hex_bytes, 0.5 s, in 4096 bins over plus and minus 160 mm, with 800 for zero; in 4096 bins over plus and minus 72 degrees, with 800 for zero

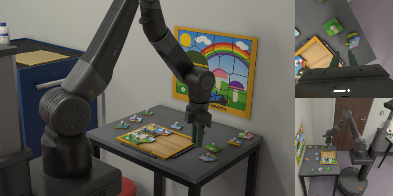R 178 599 1294, -1 100 0, 30 1 -95, 27. Base. Camera 1454, 0 32 95, 100 -1 0

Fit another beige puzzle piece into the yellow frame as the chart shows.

95099B8AB800800800C05800800800
